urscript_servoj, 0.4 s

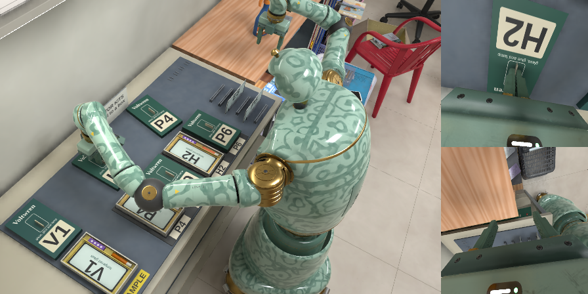R joints 151 81 -104 118 -128 144 -109, 421 -397 973, 0 0 -100, -100 -2 0, 75. L joints 98 41 -61 68 124 -136 -106, 654 352 856, 0 1 -100, -2 100 1, 1. Torso joints 146. Base. Camera 37 846 1898, 24 -58 -78, -86 -50 11
servoj([2.6328, 1.4088, -1.8093, 2.0542, -2.2351, 2.5195, -1.8969]) # right
rq_move(82) # right
servoj([1.7109, 0.7214, -1.0561, 1.1859, 2.1710, -2.3805, -1.8462]) # left
rq_move(252) # left
set_torso([0.146])
set_base([0.000, 0.000, 0.0000])

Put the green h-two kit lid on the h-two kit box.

servoj([2.6334, 1.4099, -1.8094, 2.0548, -2.2358, 2.5203, -1.8980]) # right
servoj([1.7607, 0.7190, -1.0794, 1.1756, 2.2293, -2.4238, -1.8114]) # left
rq_move(254) # left
set_base([0.000, 0.000, 0.0001])
